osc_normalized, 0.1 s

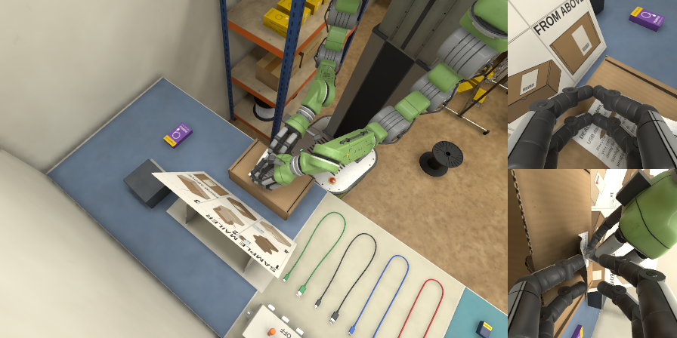R 564 7 932, 92 18 -34, 33 7 94, 14, tips 19 -16 145, 18 15 147, -18 13 146, -18 -15 146. L 656 23 911, 49 -52 -70, -73 -69 0, 0, tips 19 7 146, 18 -6 146, -18 -6 145, -18 7 145. Base. Camera 909 271 1763, -28 -30 -91, -76 65 2

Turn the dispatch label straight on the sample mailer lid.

[0.000, 0.000, 0.000, 0.000, 0.000, 0.000, 0.49, 0.000, -0.031, -0.002, 0.000, 0.026, 0.000, 0.000, 0.019, -0.001, 0.000, -0.018, 0.000, 0.000, 0.000, 0.000, 0.000, 0.000, 0.000, 1.00, 0.000, 0.000, 0.000, 0.000, 0.000, 0.000, 0.000, 0.000, 0.000, 0.000, 0.000, 0.000, 0.000, 0.000, 0.000]
